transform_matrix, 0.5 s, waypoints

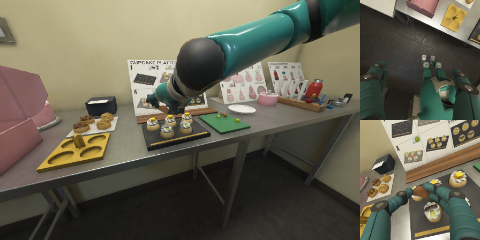R 507 -259 111, 83 -22 -52, -42 -86 -31, 25, tips 0 -22 145, 12 14 144, -12 25 147. L 383 215 412, -1 -1 -100, 0 -100 1, 126, tips 0 75 145, 12 -74 147, -12 -74 147. Base. Head -39 24. Camera 179 -59 233, 71 -58 -41, -63 -77 0
right matrix: 0.380 -0.418 0.826 0.507 -0.470 -0.856 -0.217 -0.259 0.797 -0.306 -0.521 0.111; gripper: 0.025; thumb: 0.000 -0.022 0.145; index: 0.012 0.014 0.144; middle: -0.012 0.025 0.147
left matrix: 1.000 0.000 -0.006 0.383 0.000 -1.000 -0.005 0.215 -0.006 0.005 -1.000 0.412; gripper: 0.126; thumb: 0.000 0.075 0.145; index: 0.012 -0.074 0.147; middle: -0.012 -0.074 0.147
base: 0.000 0.000 0.000
head: -0.687 0.420

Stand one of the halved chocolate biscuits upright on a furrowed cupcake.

right matrix: 0.151 -0.240 0.959 0.495 0.099 -0.962 -0.256 -0.256 0.984 0.133 -0.122 0.083; gripper: 0.010; thumb: 0.000 -0.013 0.142; middle: -0.012 0.012 0.143
left matrix: 1.000 0.000 -0.006 0.382 0.000 -1.000 -0.005 0.215 -0.006 0.005 -1.000 0.412
